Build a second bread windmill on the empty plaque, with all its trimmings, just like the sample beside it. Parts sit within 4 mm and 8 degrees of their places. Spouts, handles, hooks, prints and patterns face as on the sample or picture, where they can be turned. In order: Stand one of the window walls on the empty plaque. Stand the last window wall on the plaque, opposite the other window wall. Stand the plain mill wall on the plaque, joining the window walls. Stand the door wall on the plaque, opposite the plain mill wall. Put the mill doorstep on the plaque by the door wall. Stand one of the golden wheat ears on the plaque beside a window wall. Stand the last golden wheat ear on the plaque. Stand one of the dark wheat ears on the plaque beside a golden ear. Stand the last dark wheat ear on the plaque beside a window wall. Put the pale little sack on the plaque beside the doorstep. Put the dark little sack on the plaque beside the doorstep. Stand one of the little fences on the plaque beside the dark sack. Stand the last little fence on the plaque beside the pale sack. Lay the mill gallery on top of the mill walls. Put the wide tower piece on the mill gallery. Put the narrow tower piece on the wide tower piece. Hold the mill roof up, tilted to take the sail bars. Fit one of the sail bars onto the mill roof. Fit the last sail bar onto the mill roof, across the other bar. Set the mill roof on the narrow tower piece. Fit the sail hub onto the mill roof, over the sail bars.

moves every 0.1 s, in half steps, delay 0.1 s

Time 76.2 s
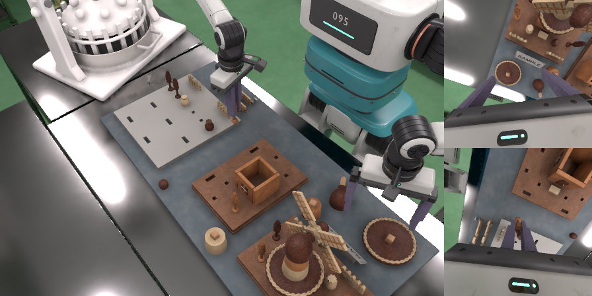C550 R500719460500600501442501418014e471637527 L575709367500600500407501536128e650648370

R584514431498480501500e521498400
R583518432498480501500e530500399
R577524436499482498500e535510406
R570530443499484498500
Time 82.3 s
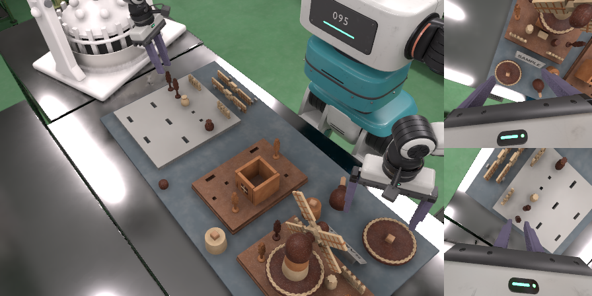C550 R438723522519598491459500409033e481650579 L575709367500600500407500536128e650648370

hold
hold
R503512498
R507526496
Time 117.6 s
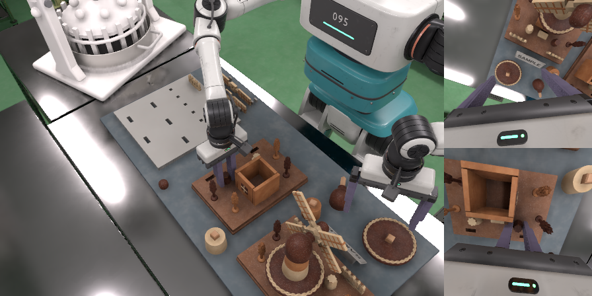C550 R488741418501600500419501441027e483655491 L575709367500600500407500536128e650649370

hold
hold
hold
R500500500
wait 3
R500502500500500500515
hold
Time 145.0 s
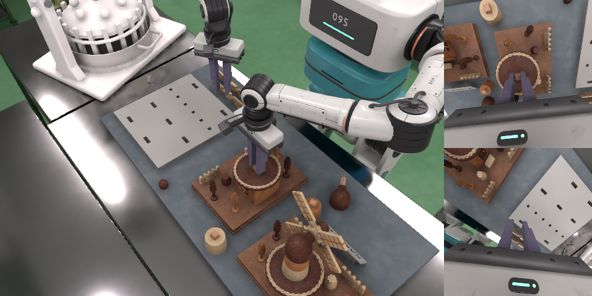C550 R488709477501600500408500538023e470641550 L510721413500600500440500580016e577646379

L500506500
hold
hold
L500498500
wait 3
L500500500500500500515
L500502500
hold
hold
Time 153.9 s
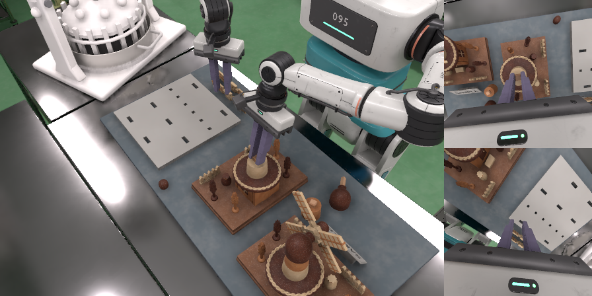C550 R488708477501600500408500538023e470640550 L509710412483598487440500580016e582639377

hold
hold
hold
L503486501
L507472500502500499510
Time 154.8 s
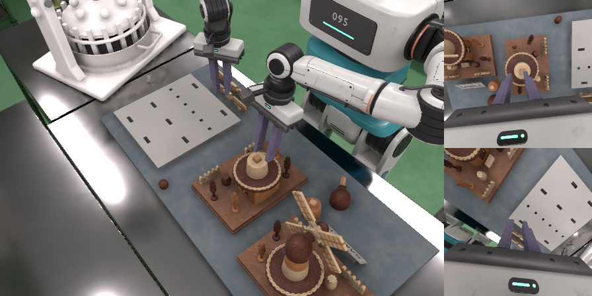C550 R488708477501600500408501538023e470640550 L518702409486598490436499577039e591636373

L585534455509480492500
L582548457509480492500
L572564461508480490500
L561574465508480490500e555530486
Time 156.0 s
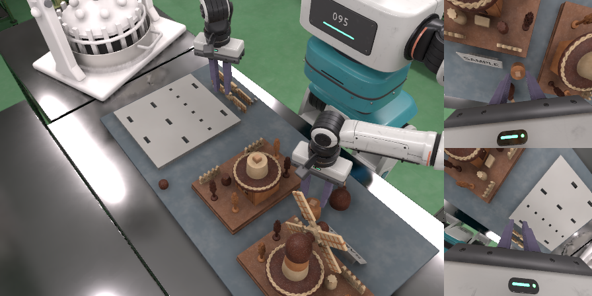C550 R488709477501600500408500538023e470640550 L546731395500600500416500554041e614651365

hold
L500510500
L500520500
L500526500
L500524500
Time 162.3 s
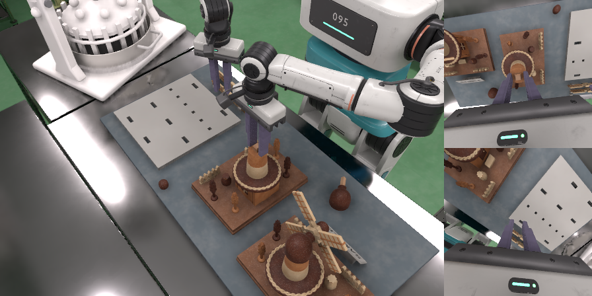C550 R488709477501600500408500538023e470641550 L510698413500600500439500580041e578635380

L543456486503490498526
L569480477506482498500
L587510472508476497500
L593530471508476495500
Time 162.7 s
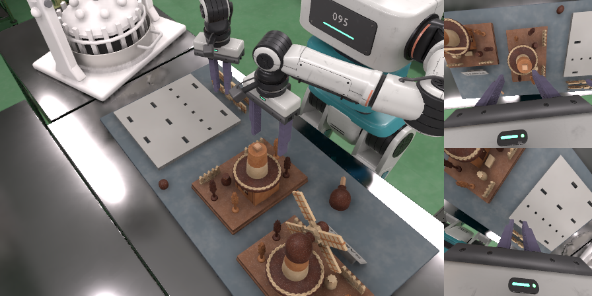C550 R488709477501600500408501538023e470641550 L522692409500600503432498573078e591634373

L591540475508474495500
L587548477508474495500e589524471
L586554478507474493500
L581560481507474493500
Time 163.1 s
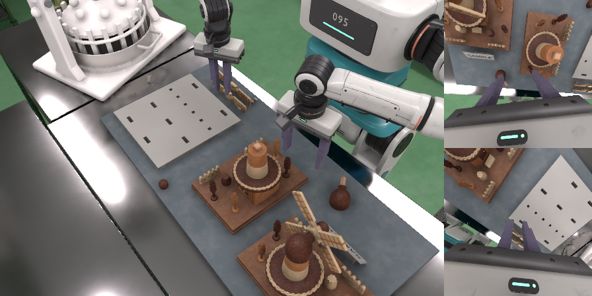C550 R488709477501600500408501538023e470641550 L541702403502600509419496558078e611640367

L576566482507474493500
L571570485507474493500
L566576491507476493500
L551578498507478493500
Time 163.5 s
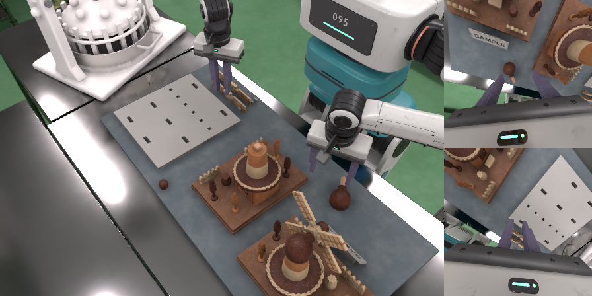C550 R488708477501600500408501538023e470641550 L558717400504599516409498540078e628649365

L537576502506480494500
L521558503502488496500
L509536503501496497500
L502516503
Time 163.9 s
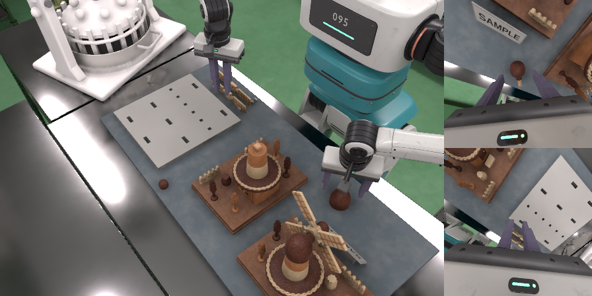C550 R488708477501600500408501538023e470641550 L565731400506598520404500529078e632654365

L500504500500500500500
L500500500
hold
L500502500
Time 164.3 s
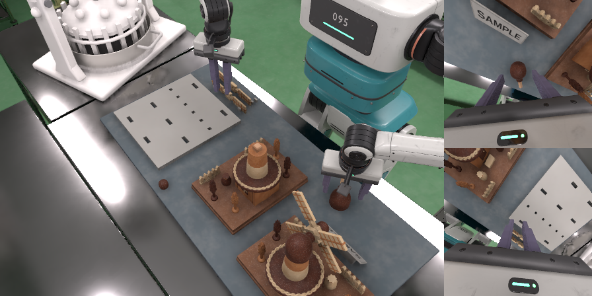C550 R488708477501600500408500538023e470641550 L565732400506598520404500529078e632655365

L501514502e498498501
L502528506e496502498
L502544511500498500500e493514500
L503558512e490522499
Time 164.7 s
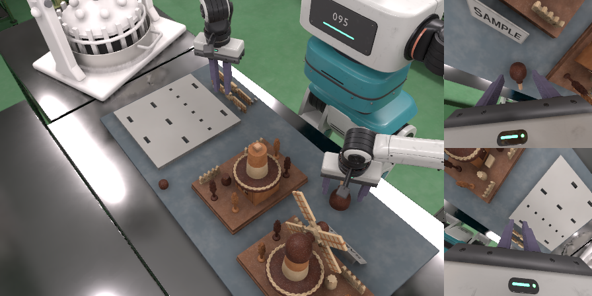C550 R488709477501600500408500538023e470641550 L566738402506598520404500529078e631656365

L504552509e494516499
L502536506
L500518504
hold
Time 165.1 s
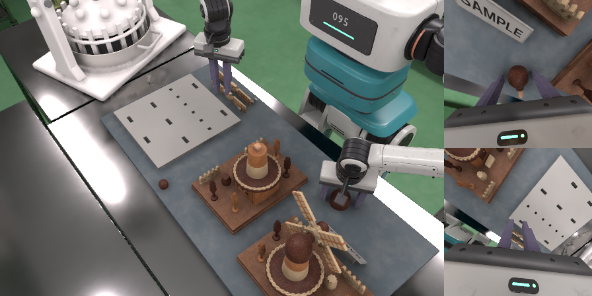C550 R488708477501600500408500538023e470640550 L566747403506598520404500528078e629659365

hold
L500500500500500500466
hold
hold
hold
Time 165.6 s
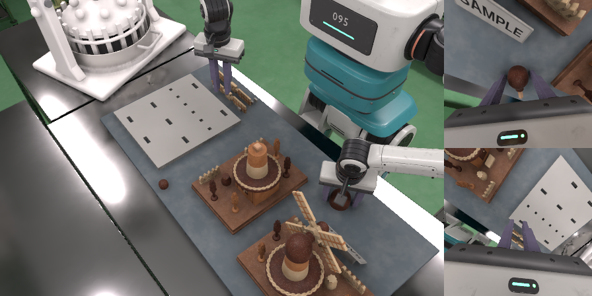C550 R488709477501600500408500538023e470640550 L566747403506598520404500528053e629659365

hold
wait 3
R504508507501496502503 L500484500501500502490
R513516516504492502500 L498466501500502504500
R520520523508482505500 L491442504504502514500
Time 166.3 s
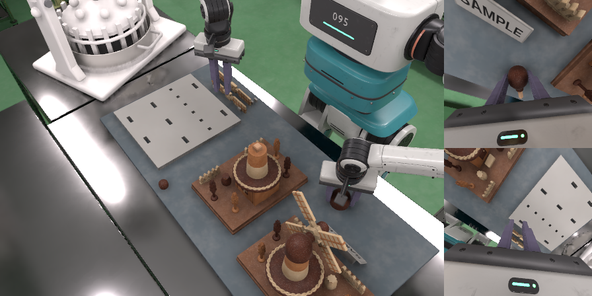C550 R488710478500600501407499536023e470641550 L566745403505598520404499528051e631658365

R523524525512474507500 L484422505507502526500
R527524528514470507500 L475412509512504533500
R528522529516470506500 L465412516513504535500
R527522528516470506500 L455416519511504536500
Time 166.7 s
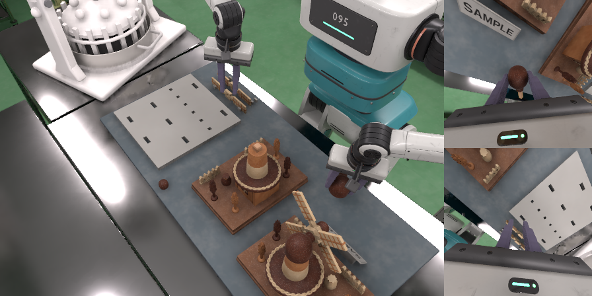C550 R494715483494599509402492517026e470641546 L562728405486595526407478530051e644654368

R527524528516470506500 L450420523511504536500
R527522528517470504500 L445422526514504536500
R526522526517470504500 L439424527514504536500
R525522527518470502500 L437426528514504536500
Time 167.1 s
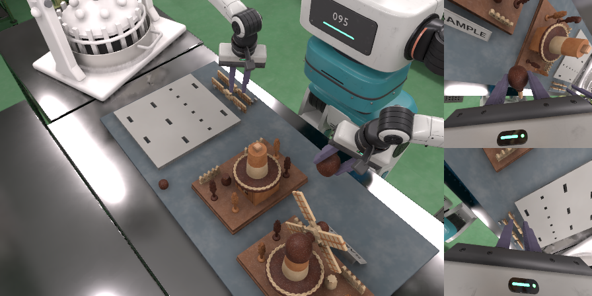C550 R500720489487597519401488493026e469642538 L550710410462585535418451529051e649653370

R525524527517470501500 L437426528514502536500e499494503
R523526528519470500500e501506457 L441426526513502535500e499492503
R521526529519472500500e504506455 L449428524513504532500
R518528529519472500500 L463444517510502522500
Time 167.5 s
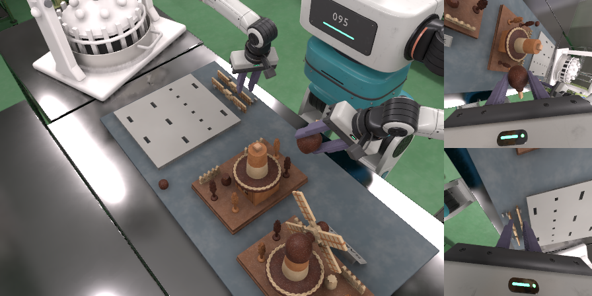C550 R505725495480594529406489469026e469644528 L537693416442569544434429525051e649652370

R513532527521472499500 L478462510505500511500
R506534527521472499500 L490480507
R500534526519474497500
R497530521513482499500 L500500500
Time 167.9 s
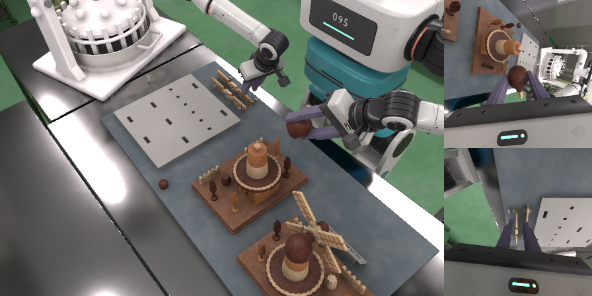C550 R507732502473588538415497448026e470649520 L533687418438563547440423523051e647652369

R494524513507490500500
R497514507
R499504503502500499500
hold
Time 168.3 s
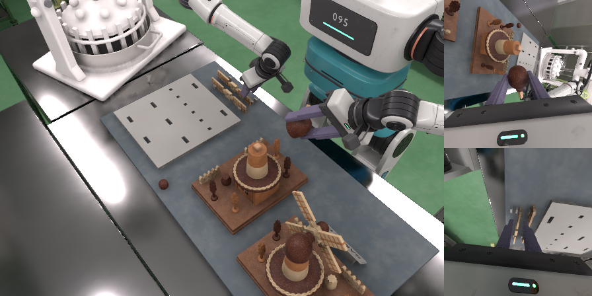C550 R506737504471586541419500442026e470652519 L533687418438563547440423523051e647652369

hold
R496508500
R492518505
R487532513
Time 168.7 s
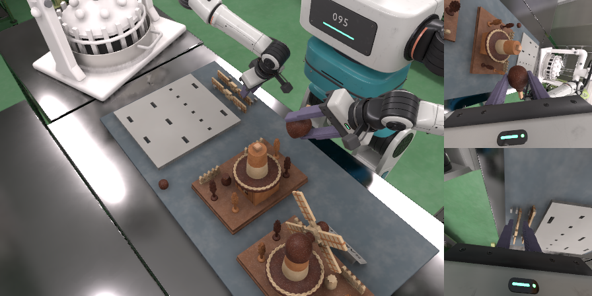C550 R506738504471586541418501442026e470653520 L533687418438563547440423523051e647652369

R486540519
R489534516
R493524512
R497512507
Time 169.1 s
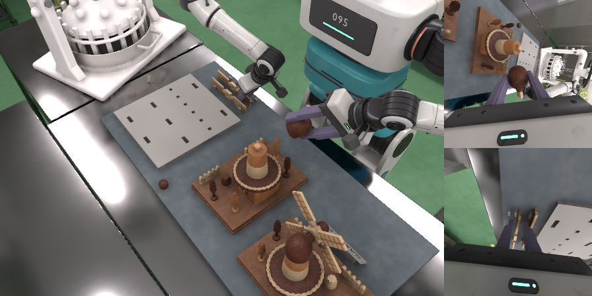C550 R503745508471586541418501442026e469657523 L533687418438563547440423523051e647652369

hold
hold
R500500500500500500474
hold
hold
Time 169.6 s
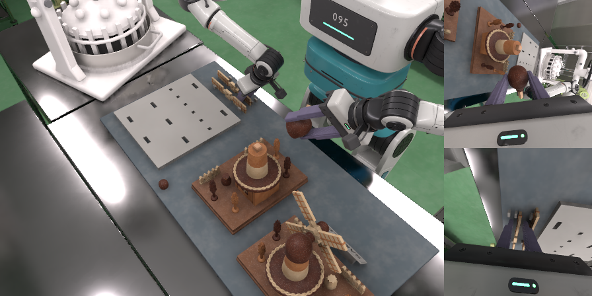C550 R503746508471586541418501442026e469657523 L533687418438563547440423523051e647652369

hold
hold
hold
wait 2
R500486500
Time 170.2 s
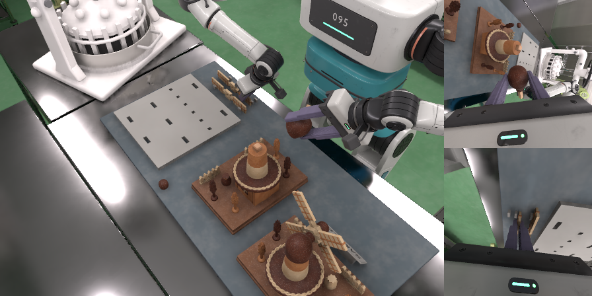C550 R503746508471586541418501442004e469657523 L533687418438563547440423523051e647652369

R499470498
R500456496500506500500
R501446494500514500500
R501446490500524500500e500464512
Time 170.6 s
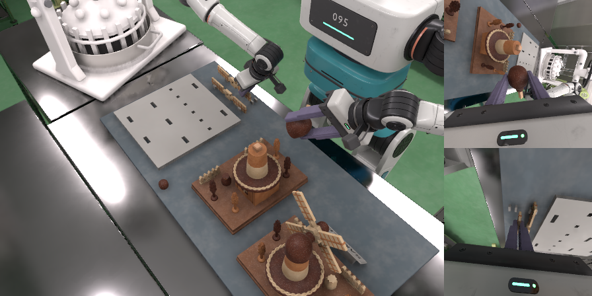C550 R503737508474587542416500446004e469651526 L533687418438563547440423523051e647652369

R502452484500534500500
R504458481500538500500
R505462478500538500500
R504462473498536501500
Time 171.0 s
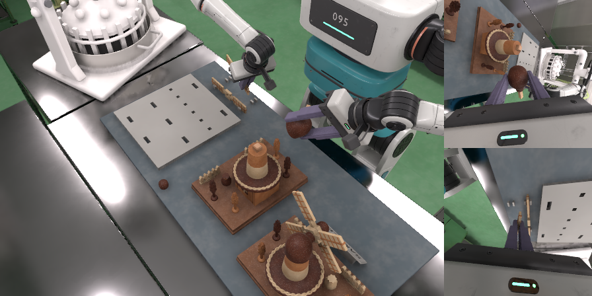C550 R504727503486587547404501471004e469646528 L533687418438563547440423523051e647652369

R507462470498536501500
R508464468500538500500
R507466467500538500500
R507468467498536501500
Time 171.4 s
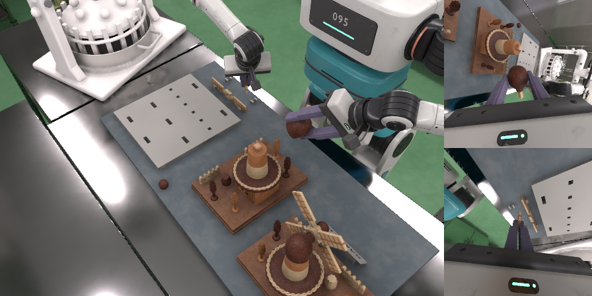C550 R505719497500587549400500500004e469643528 L533687418438563547440423523051e647652369

R509468466498536501500
R510470465500538500500
R510470465500538500500e504482495
R512472464498536501500
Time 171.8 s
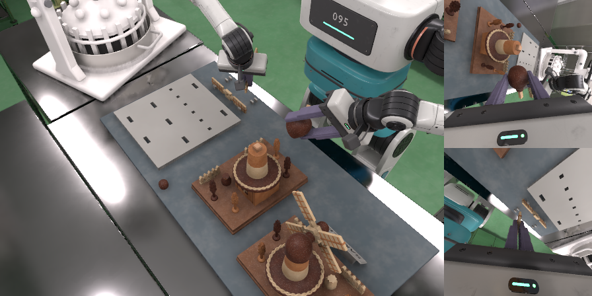C550 R507713489514588546404500529004e470640526 L533687418438563547440423523051e647652369

R514472462498536501500
R514472462497538499500
R515472464497538499500
R518474465500538500500
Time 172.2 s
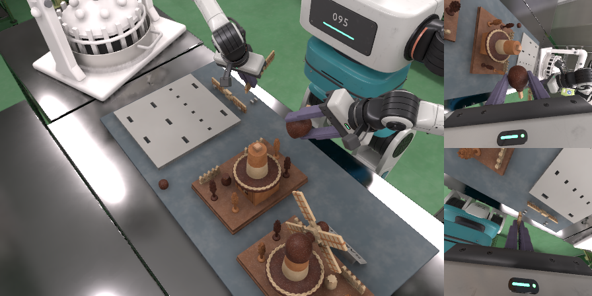C550 R510706481526589538416500555004e471637526 L533687418438563547440423523051e647652369

R519474464500538500500
R518474465500538500500
R518476465498536501500
R520476465498536501500
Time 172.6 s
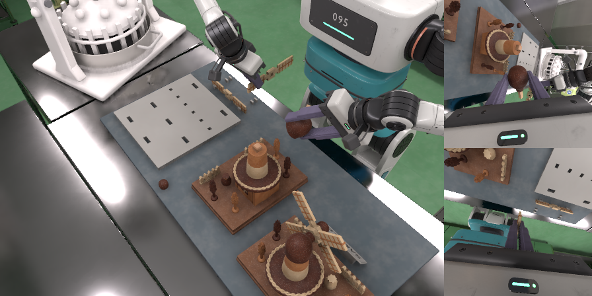C550 R514701473535589529435500576004e471635525 L533687418438563547440423523051e647652369

R523476466500538500500
R523478466500538500500
R523478466500536500500e507478500
R523478466500536500500
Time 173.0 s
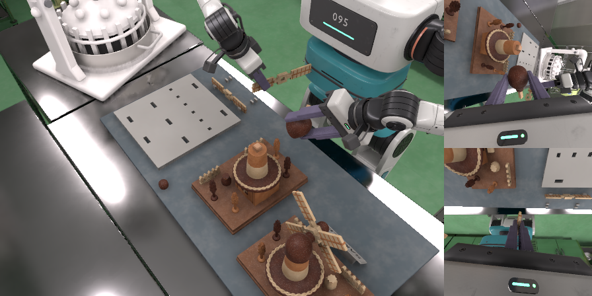C550 R520696465541589518460500592004e473631525 L533687418438563547440423523051e647652369

R523478466499538503500
R523478466499538503500
R523480466500538500500
R522480467500538500500
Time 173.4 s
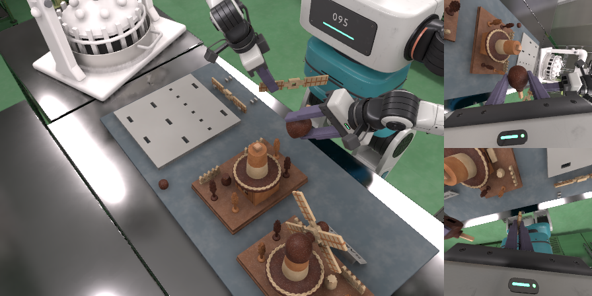C550 R525691457543590505488500599004e474626526 L533687418438563547440423523051e647652369

R520482465500536500500
R519482464500536500500
R518482462500538500500
R514482460500538500500
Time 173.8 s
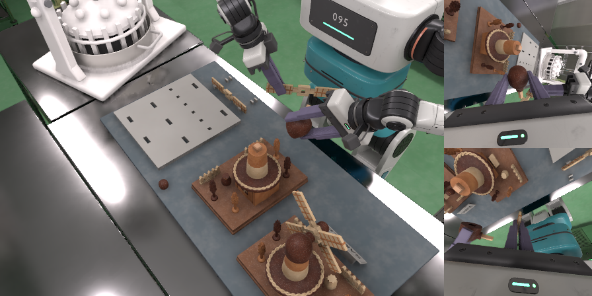C550 R529687449542590493517500599004e476621525 L533687418438563547440423523051e647652369

R513484458500534500500
R507488460498524501500
R502492466498512501500
R500496481500506500500
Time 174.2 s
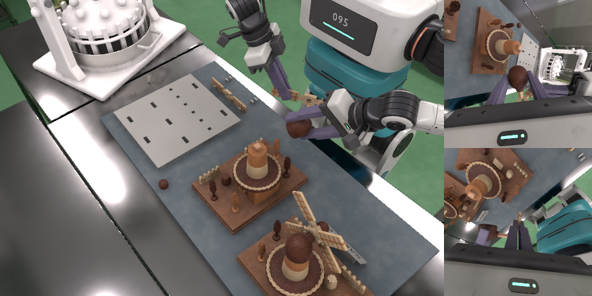C550 R531685441539591485535500594004e479618521 L533687418438563547440423523051e647652369

hold
hold
R498500501
hold
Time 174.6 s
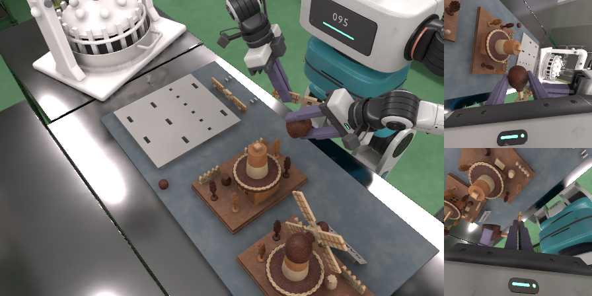C550 R531684440539591485536500593004e479617521 L533687418438563547440423523051e647652369

hold
R500500496
R496500491499500498500
R495502489
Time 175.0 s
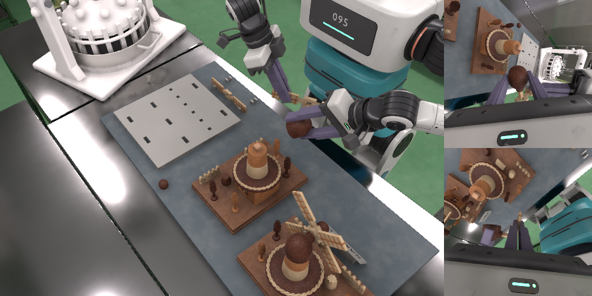C550 R530685439540590485536500593004e479618520 L533687418438563547440423523051e647652369

R496500486
R494498483
R493500478
R491500475
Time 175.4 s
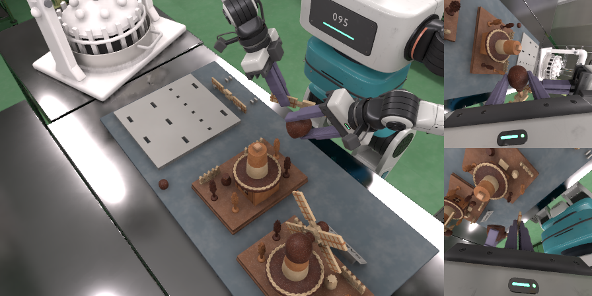C550 R529685435540590485536500593004e480619517 L533687418438563547440423523051e647652369

R490500478
R491500479
R494500483
R496498491
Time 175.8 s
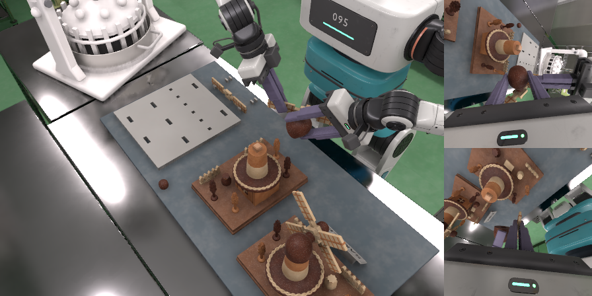C550 R527685430540590485536500593004e480620513 L533687418438563547440423523051e647652369

hold
hold
hold
R500500500500500500515
hold
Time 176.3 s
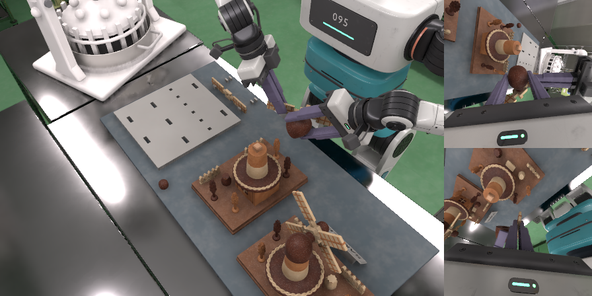C550 R527685430540590485536500593004e480620513 L533687418438563547440423523051e647652369

hold
hold
hold
hold
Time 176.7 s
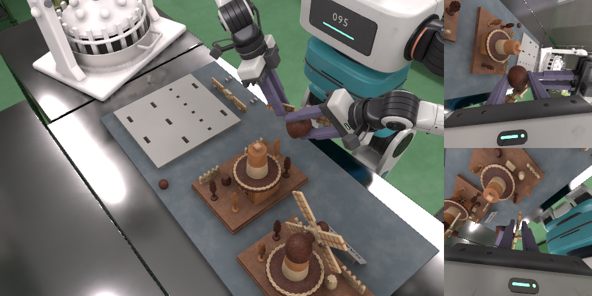C550 R527685430540590485536500593019e480620513 L533687418438563547440423523051e647652369

R495486503
R487470506500500500506
R476448511
R468438521498496501500
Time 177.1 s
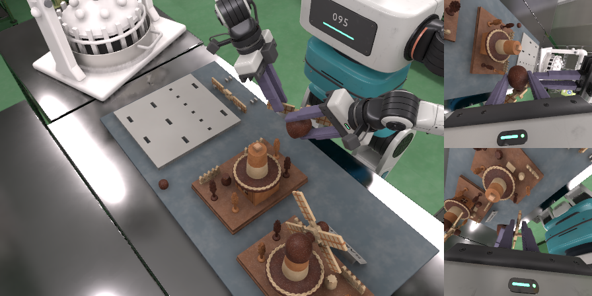C550 R524678431540590484536500593019e481618515 L533687418438563547440423523051e647652369

R466460536494484506500
R472490549491474508500
R478508550490468511500
R482516545489466512500
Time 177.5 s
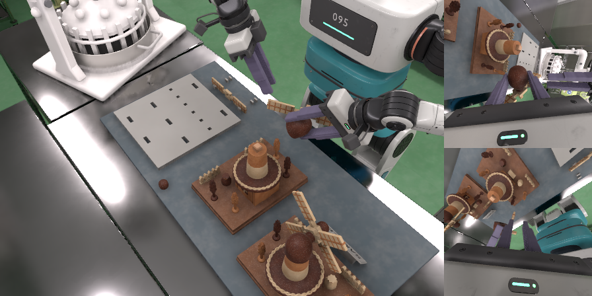C550 R517674441537592485519508598025e478618524 L533687418438563547440423523051e647652369

R484520541490466511500
R484522541490466511500e490510533
R486524540490466511500
R487524539490466511500
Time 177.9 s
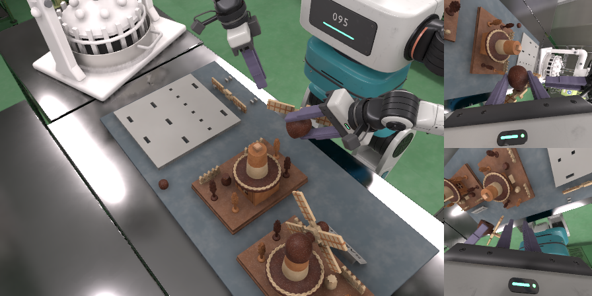C550 R514678450533594487492516598025e476621532 L533687418438563547440423523051e647652369

R487524539490464511500
R486526540492464510500
R487526539492466510500
R486526538492466510500
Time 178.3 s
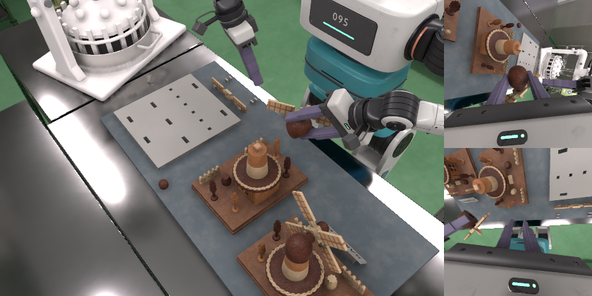C550 R511684459529595488465522591025e474626539 L533687418438563547440423523051e647652369

R488528536492464510500
R489528538494464509500
R489528538495466510500
R488530536495466510500
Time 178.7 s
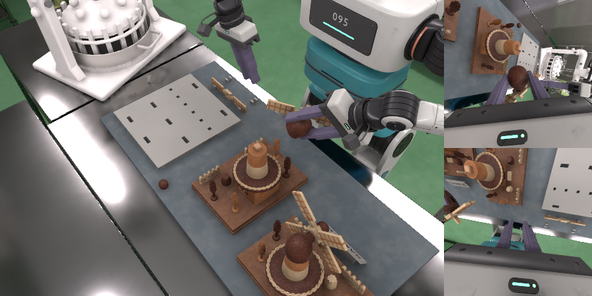C550 R508690467524597490440523577025e472630546 L533687418438563547440423523051e647652369

R488530536494464509500
R488530536494464509500e502514532
R490530535495464508500
R488530534497464509500
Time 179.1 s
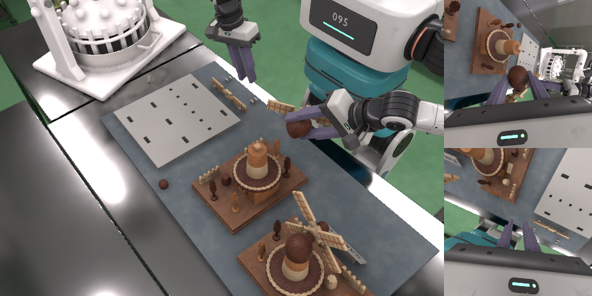C550 R506697475520598492420521556025e472634553 L533687418438563547440423523051e647652369

R488532534497464509500
R490532533497464509500
R490534533495464508500
R490534533495464508500
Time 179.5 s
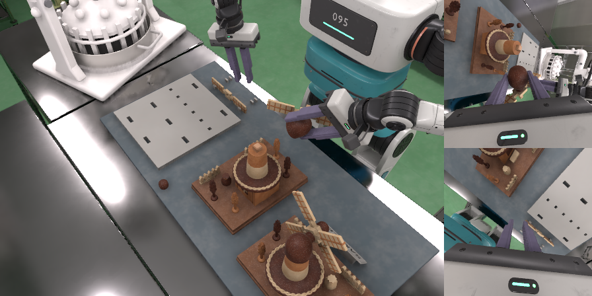C550 R503704482515599494406517531025e473639559 L533687418438563547440423523051e647652369

R490534533498464508500
R490534533498464508500
R491536530498464508500
R491536530498464508500
